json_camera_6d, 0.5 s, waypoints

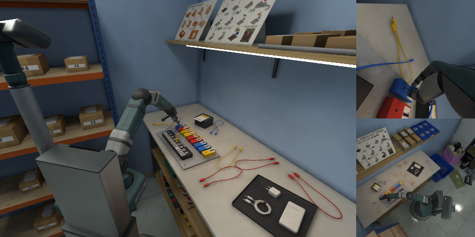R 0 32 1431, 49 72 48, -18 -46 87, 2, tips 17 35 124, 16 59 125, 6 45 63. Base. Camera 742, -3 -89 -45
{"arm": {"position": [0.000, 0.032, 1.431], "rotation": [-0.851, 0.517, 0.094, -0.182, -0.457, 0.870], "gripper": 0.002, "thumb": [0.017, 0.035, 0.124], "index": [0.016, 0.059, 0.125], "middle": [0.006, 0.045, 0.063]}, "base": [0.000, 0.000, 0.000]}

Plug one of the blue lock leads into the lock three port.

{"arm": {"position": [0.001, 0.032, 1.431], "rotation": [-0.881, 0.460, 0.109, -0.136, -0.467, 0.873], "gripper": 0.001, "thumb": [0.017, 0.041, 0.122], "index": [0.017, 0.052, 0.123], "middle": [0.006, 0.045, 0.063]}, "base": [0.000, 0.000, 0.000]}
